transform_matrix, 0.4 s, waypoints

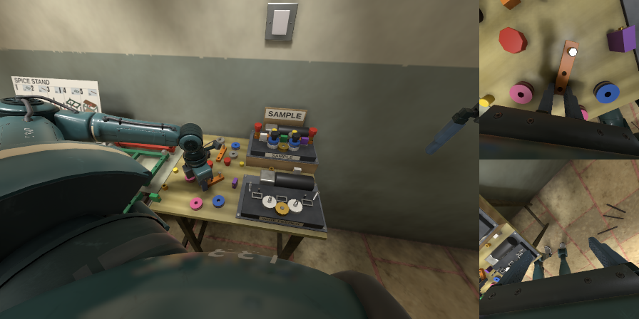R 546 -194 263, 0 0 -100, 0 -100 0, 110. L 305 358 16, 0 1 -100, -34 -94 0, 20. Base. Camera 96 48 479, 59 42 -69, 58 -81 0
right matrix: 1.000 0.000 0.000 0.546 0.000 -1.000 0.000 -0.194 0.000 0.000 -1.000 0.263; gripper: 0.110
left matrix: 0.941 -0.339 -0.004 0.305 -0.339 -0.941 0.005 0.358 -0.006 -0.003 -1.000 0.016; gripper: 0.020
base: 0.000 0.000 0.000

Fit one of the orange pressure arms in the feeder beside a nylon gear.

left matrix: 0.935 -0.356 -0.004 0.304 -0.356 -0.935 0.005 0.356 -0.005 -0.003 -1.000 0.025; gripper: 0.015
